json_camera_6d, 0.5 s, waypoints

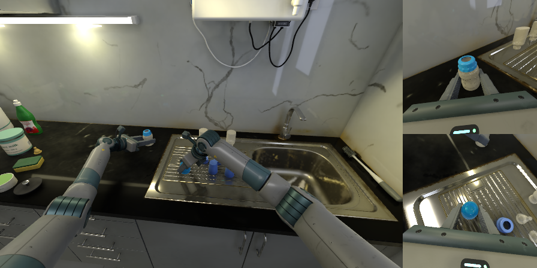R -81 159 817, -41 51 76, 65 -42 64, 49. L -299 30 990, 54 -10 84, 81 32 -48, 50. Camera 599, 0 -83 -55
{"right": {"position": [-0.081, 0.159, 0.817], "rotation": [-0.640, -0.753, 0.153, 0.647, -0.421, 0.636], "gripper": 0.049}, "left": {"position": [-0.299, 0.030, 0.990], "rotation": [0.220, -0.941, -0.258, 0.815, 0.323, -0.481], "gripper": 0.050}}

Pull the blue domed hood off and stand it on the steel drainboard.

{"right": {"position": [-0.081, 0.159, 0.817], "rotation": [-0.640, -0.753, 0.155, 0.648, -0.420, 0.635], "gripper": 0.075}, "left": {"position": [-0.299, 0.032, 0.991], "rotation": [0.219, -0.942, -0.255, 0.815, 0.320, -0.483], "gripper": 0.080}}
